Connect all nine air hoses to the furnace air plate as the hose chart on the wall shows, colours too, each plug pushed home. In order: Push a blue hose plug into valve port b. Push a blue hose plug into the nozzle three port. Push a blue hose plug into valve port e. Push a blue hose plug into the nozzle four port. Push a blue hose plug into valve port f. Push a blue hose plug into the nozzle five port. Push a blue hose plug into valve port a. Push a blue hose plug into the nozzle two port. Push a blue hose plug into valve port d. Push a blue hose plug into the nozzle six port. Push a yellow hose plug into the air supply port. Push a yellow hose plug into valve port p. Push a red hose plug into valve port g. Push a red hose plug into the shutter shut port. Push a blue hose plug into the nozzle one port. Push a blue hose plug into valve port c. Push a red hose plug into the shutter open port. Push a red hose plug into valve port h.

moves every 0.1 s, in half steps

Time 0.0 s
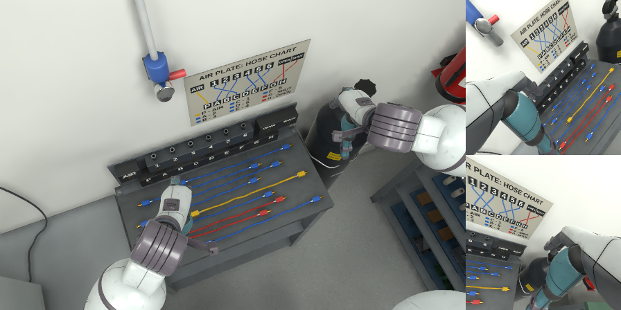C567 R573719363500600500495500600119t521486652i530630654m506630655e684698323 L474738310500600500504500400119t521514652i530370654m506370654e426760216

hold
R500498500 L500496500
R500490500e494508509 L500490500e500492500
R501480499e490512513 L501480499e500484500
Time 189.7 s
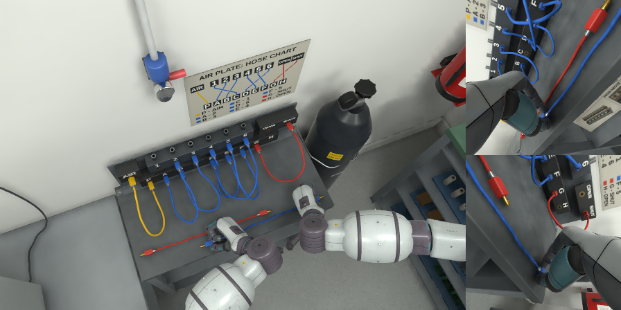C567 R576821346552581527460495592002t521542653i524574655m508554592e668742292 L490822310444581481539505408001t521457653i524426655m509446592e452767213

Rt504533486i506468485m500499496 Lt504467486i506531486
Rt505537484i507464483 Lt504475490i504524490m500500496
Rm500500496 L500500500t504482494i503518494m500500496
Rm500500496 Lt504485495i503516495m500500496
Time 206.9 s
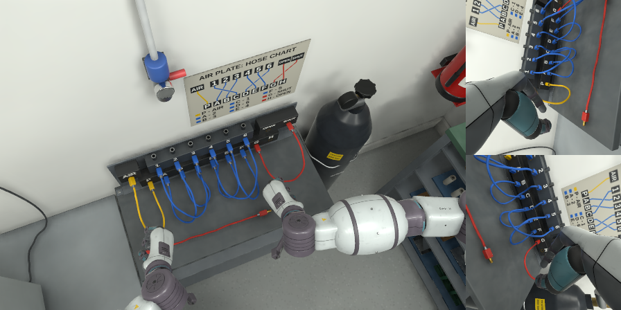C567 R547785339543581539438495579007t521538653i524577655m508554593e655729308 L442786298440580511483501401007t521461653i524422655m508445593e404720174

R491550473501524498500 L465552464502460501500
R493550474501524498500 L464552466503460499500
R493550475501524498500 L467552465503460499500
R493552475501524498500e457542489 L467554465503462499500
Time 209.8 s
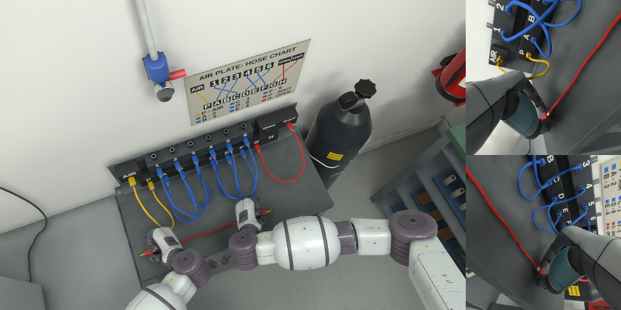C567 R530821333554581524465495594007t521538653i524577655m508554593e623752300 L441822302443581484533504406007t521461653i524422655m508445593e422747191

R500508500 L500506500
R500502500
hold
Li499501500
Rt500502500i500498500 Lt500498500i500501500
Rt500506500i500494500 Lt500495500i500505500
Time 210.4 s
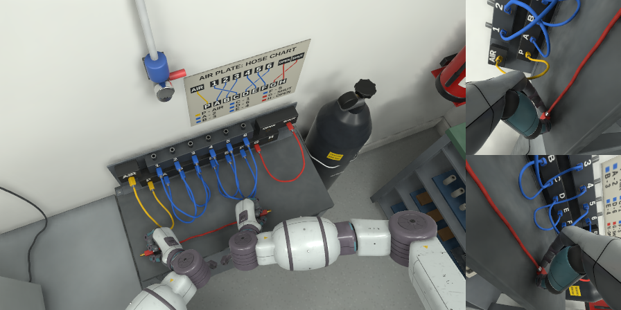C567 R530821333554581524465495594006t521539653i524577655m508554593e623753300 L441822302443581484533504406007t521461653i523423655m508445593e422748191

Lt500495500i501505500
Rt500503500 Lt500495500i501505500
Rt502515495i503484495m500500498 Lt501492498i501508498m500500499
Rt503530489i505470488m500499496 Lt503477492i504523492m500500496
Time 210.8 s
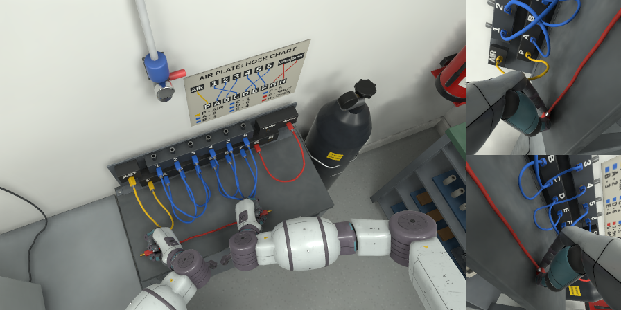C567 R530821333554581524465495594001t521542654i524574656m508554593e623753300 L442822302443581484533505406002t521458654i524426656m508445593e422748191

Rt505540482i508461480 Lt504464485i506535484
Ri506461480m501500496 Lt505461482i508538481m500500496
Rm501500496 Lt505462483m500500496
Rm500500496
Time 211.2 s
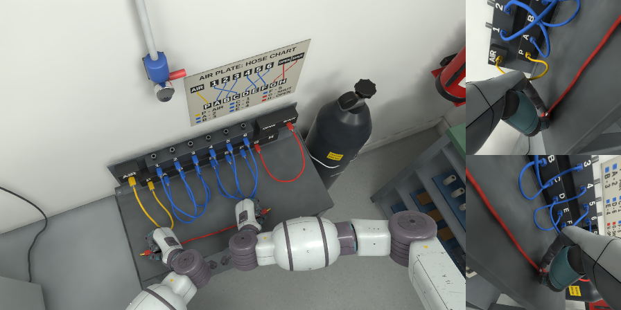C567 R529821333554581524465495594000t517544653i525572655m509554587e623753300 L442822302443581484533504406000t520456653i524427655m508445588e422748191

R502498501m500500496 Lm500500496
R503490499 L501490498m501500496
R503480499t509538483m500500496e503490508 L501480496
R501474496e504488510 L500472496m500500496
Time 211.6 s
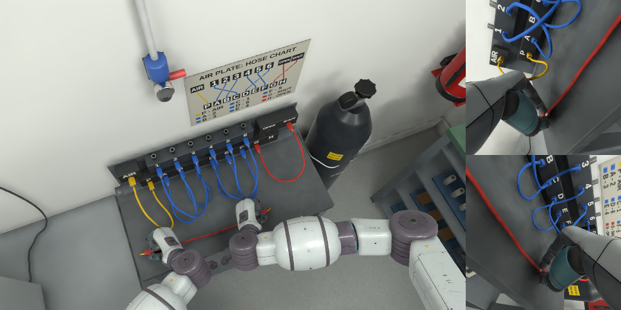C567 R530819333554581524465495594000t517544653i525572655m509554583e623752301 L442820301443581484533505406000t520456653i524427655m509445583e421747191

R501476496m500500497e503490508 L500476496
R501486496m500501498 L500486496m500500496
hold
hold
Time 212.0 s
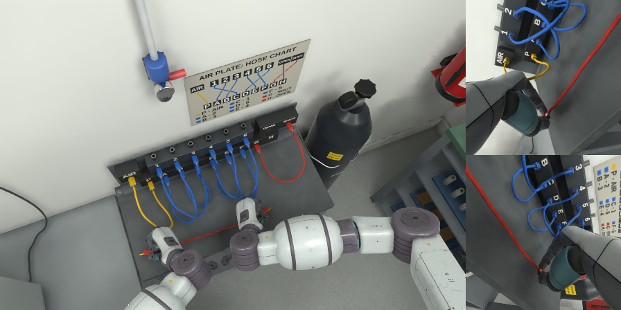C567 R530816332553581524465495594000t516544653i525572655m509554580e624751302 L442817301443581484533505406000t520456653i524427655m509445579e420746190

Rm500501499
hold
R500498500 L500498500
R501490498500498500500 L501490496
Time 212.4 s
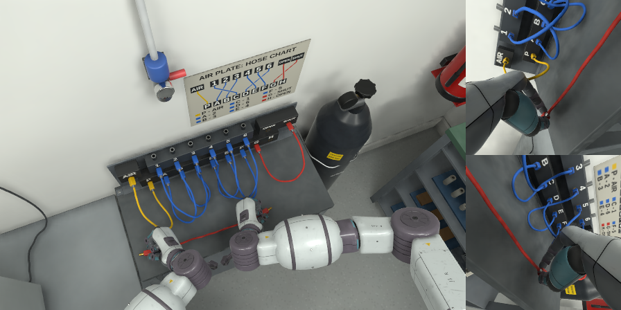C567 R530816332554581524465495594000t516544653i525572655m509555579e624751302 L442816301443581484533505406000t520456653i524427655m509445579e420746190

R502478494500496500500 L504478491500502500500
R503460488501490498500 L509460484500506500500e481476488
R504446484499486497500 L516444481500510500500e477470487
R507434488498480495500 L524432484500512500500e479470487
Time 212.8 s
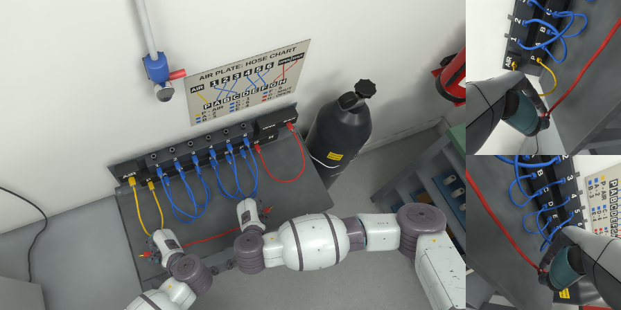C567 R530806330552580528457496590000t516545653i525572655m509555579e627748304 L444807298442581487528505404000t519456653i524427655m509445579e417742188

R513432494499476493500 L536432491500516500500e483476495
R523436507499472493500 L545436507500518500500e490482509
R530448516497468492500 L554446522498520499500e499492523
R536452529497466492500 L560448539500522500500e507496537
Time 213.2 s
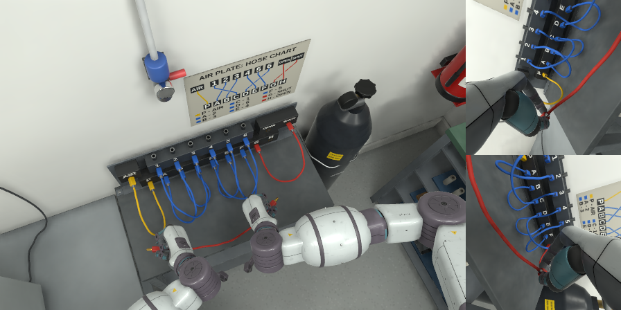C567 R535793332549578539439499579000t516545653i525572655m509555579e636738308 L454794300441581496514505401000t519456653i524427655m509445579e415738189

R539458533497464492500 L565458543500524500500e510500545
R540460535497462492500 L566460546500524500500e511500548
R540460535497462492500 L566458546500524500500e513498548
R539460537497462492500 L565460548500522500500e516496552
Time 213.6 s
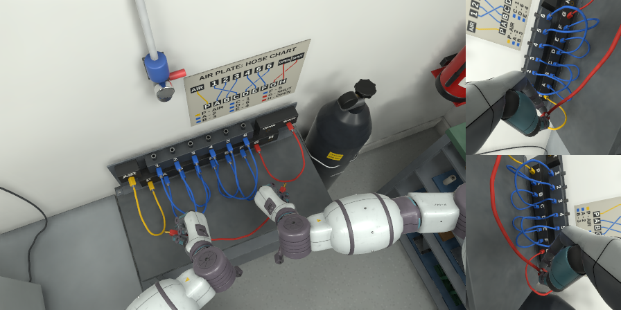C567 R543785340542575551420505559000t515545653i525572655m509555579e653725311 L468785310441580506497505400000t518456653i524427655m509445579e417738198

R537468536497462492500 L566466550498522499500
R530478538497464492500 L568472557501524498500
R524490542497464492500 L571478565501524498500
R516500545497462492500e548454493 L573488570501524498500e532502567
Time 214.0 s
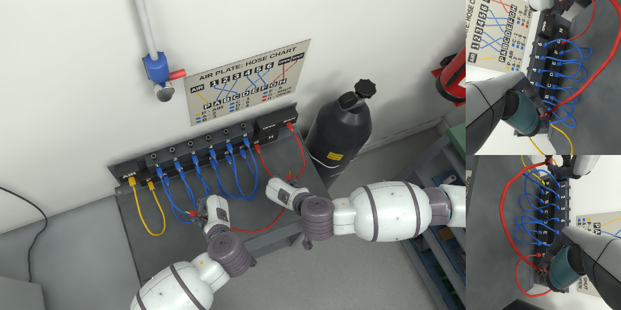C567 R548781348532574560407511536000t515545653i525572655m509555579e666714309 L483780323443581515481505402000t518456653i524427655m509445579e422738210

R514506546496462494500e541456495 L573490575500524500500e534498572
R511510548496464494500e533460494 L575492577500524500500e537498569
R511512548496464494500 L576494578501524498500e542500567
R511512548497462492500 L576494578501524498500e541496564
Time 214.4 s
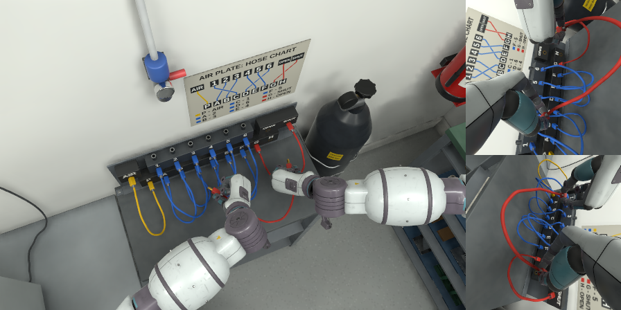C567 R550783358519573565402517510000t515545653i525572655m509555579e673706308 L499778340446581524464504407000t518456653i524427655m509445579e430738226

R509516547497464492500t512538483 L572496574501524498500e540496561
R504522549498470495500 L562494566503520499500e536494551
R499534551497476497500 L549496554503516499500e529494540
R492548553499482497500 L533498537501512498500
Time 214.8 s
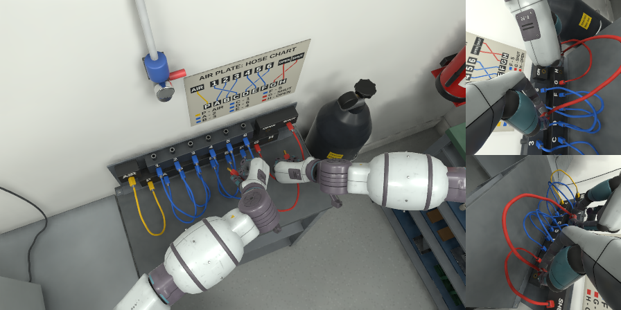C567 R550789369509573567403521489000t516545653i525572655m509555579e673700309 L511778353450580532452504412000t518456653i524427655m509445579e439737238

R487560553498488499500 L518500520501508498500
R483564549 L508500507
R481560548
R482554540
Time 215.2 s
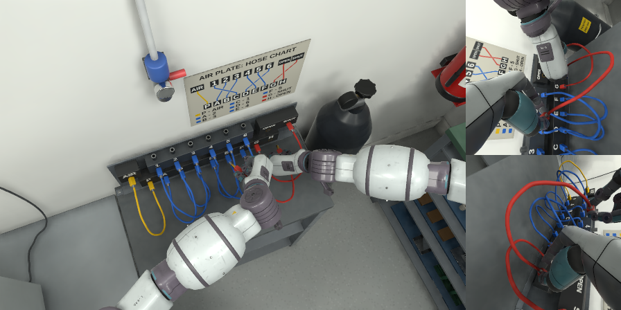C567 R546802379507574567403522486000t516545653i525572655m509555579e665704313 L513778355451581533450505413000t518456653i524427655m509445579e440737240

R486546535
R489534528 Lt509462483m500499500
R491526522
R494518515
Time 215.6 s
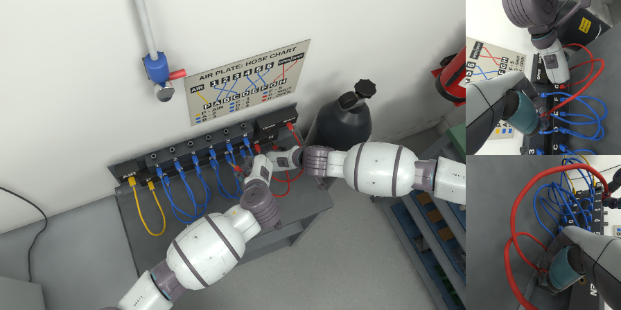C567 R544808385507574567403522486000t516545653i525572655m509555579e658708315 L513778355451581533450505413000t518456653i524427655m509444579e440737239

R496512509
hold
hold
hold
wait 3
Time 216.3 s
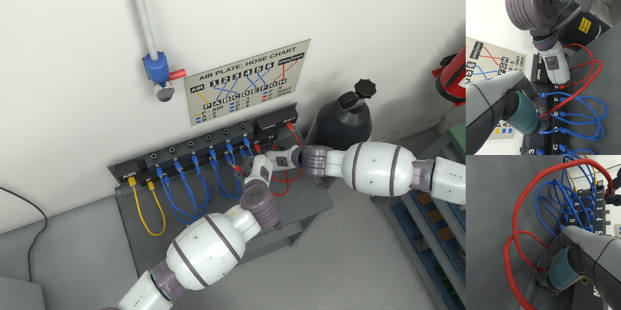C567 R544810386507574567403521486000t516545653i525572655m509555579e657709315 L513778355451581533450505413000t518456653i524427655m509444579e440737239

R503502503503492499500e498486506
R503504508504486500500
R503502510504486501500 Lt510462483
R501502509
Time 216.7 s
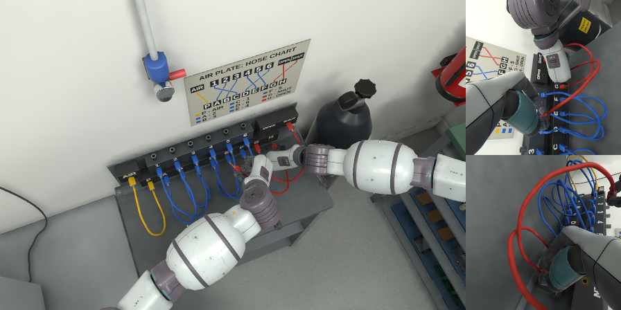C567 R544810387501572569405522479000t516545653i525572655m509555579e656706316 L513778355451581533450505413000t518456653i524427655m509444579e440737239

R499502508
R498502506
R496498505
R496498505
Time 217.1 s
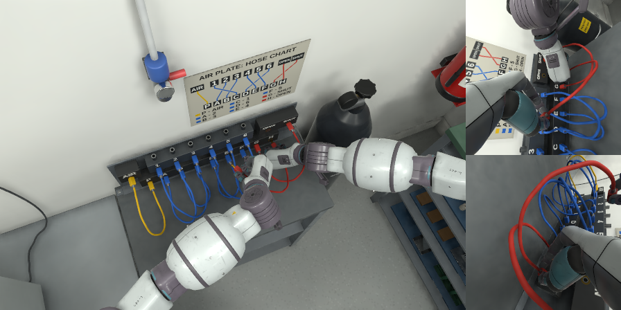C567 R544810389501572569405521479000t516545653i525572655m509555579e655705317 L513778355451581533450505413000t518456653i524427655m509444579e440737239

R494500504
R492500503501500498500
R493498506
R494498509
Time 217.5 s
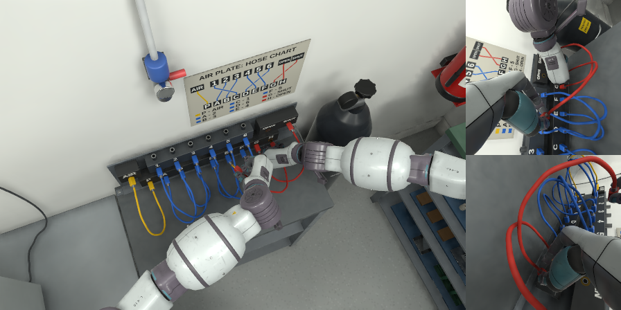C567 R543810389501572569405522479000t516544653i525572655m509555579e654705317 L513778355451581533450505413000t518456653i524427655m509444579e440737239

R494500510500502500500
R494500510
R496500509
R498500506
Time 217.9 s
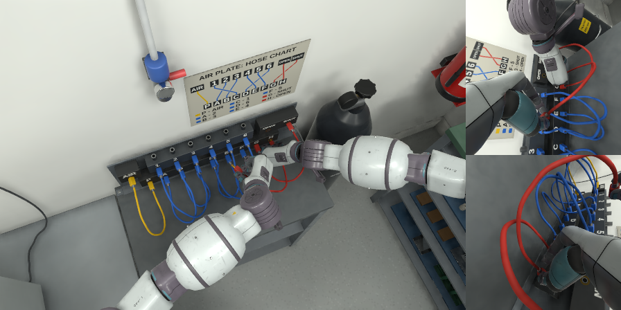C567 R542810391502572569405522480000t517544653i525572655m509555579e652705318 L513777355451581533450505413000t518456653i524427655m509444579e440737239

hold
hold
hold
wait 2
R497500507
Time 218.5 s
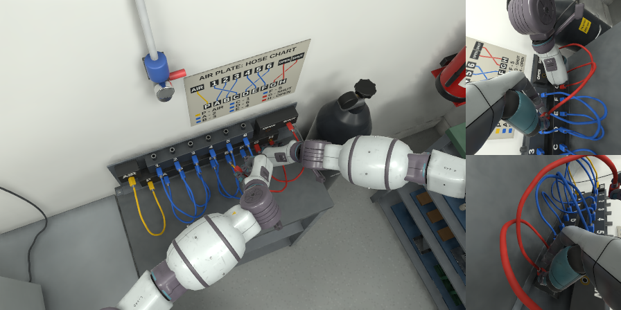C567 R542810391502572569405522480000t517544653i525572655m509555579e652705318 L513777355451581533450505413000t518456653i524427655m509444579e440737239

R497500512
R495500517502502501500
R496500522
R496500526
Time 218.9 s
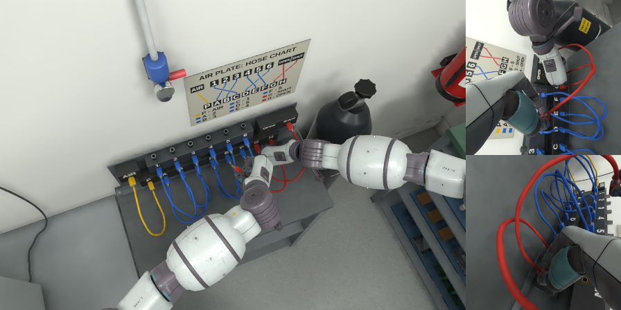C567 R541810391503572569405522480000t519544653i525572655m509555579e651705318 L513777355451581533450505413000t518456653i524427655m509444579e440737239

R494500530504500501500t508539483 L499502504
hold
hold
R500502515502502501500
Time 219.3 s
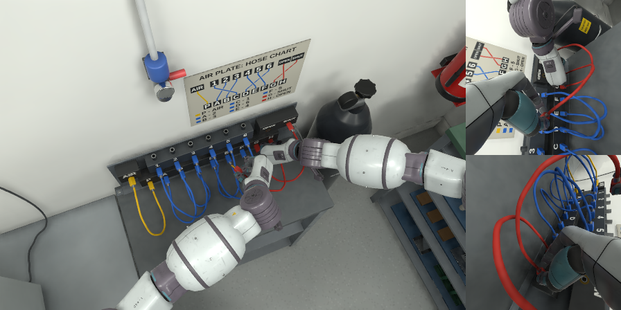C567 R541810392502572569404522480000t519543653i525572655m509555579e650706318 L513777355451580533450505413000t518456653i524427655m509444579e440737239

R501502509 Lt510461482i507537482
R501502509502502501500
hold
hold
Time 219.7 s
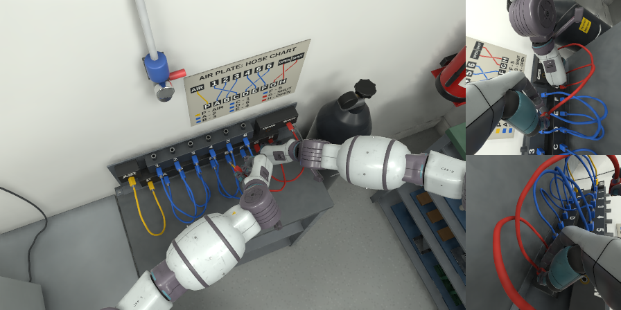C567 R541810392503572570404522481000t518543653i525572655m509555579e651707318 L513777355451581533450505413000t519455653i525427655m509444579e440737239

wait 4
R501500509t505526490i504474489
R500500506t501506498i501494498 Lt511462483
R499498502t501500500i501500500
R499494497t501500500i501501500
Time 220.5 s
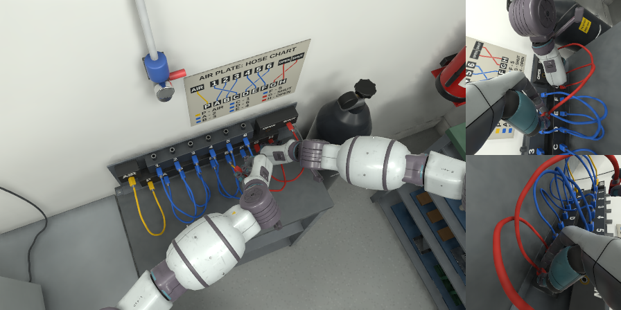C567 R541810392503572570404522482003t518541653i525573655m509555579e652707318 L513778355451581533450505413000t520456653i525427655m509444579e440737239

R499486487t501500500i500501500
R499478476
R500466461t500497499i500503499
R503454454t501496500i499504500m500499505 L499500497500502500500
